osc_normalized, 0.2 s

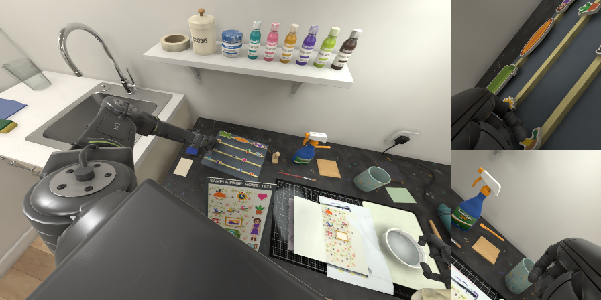R 378 -379 234, 28 9 -96, 91 28 30, 22, tips 14 15 90, 14 63 92, 6 37 62, -8 34 55, -18 33 50. L 499 356 9, 0 0 -100, -100 8 0, 4, tips 14 -27 90, 15 -50 92, 6 -37 55, -8 -33 50, -18 -33 45. Base. Head 31 54. Camera 114 38 698, 49 30 -81, 52 -85 0

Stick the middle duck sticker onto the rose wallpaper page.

[0.000, 0.000, 0.000, 0.000, 0.000, 0.000, 0.44, 0.000, 0.000, 0.000, 0.000, 0.000, 0.000, 0.000, 0.000, 0.000, 0.000, 0.000, 0.000, 0.000, 0.000, 0.000, -0.003, 0.003, 0.023, 0.000, 0.000, 0.000, 1.00, 0.000, 0.000, 0.000, 0.000, 0.000, 0.000, 0.000, 0.000, 0.000, 0.000, -0.006, -0.008, -0.002, -0.007, -0.010, 0.000, 0.000, 0.000, 0.000, 0.000]
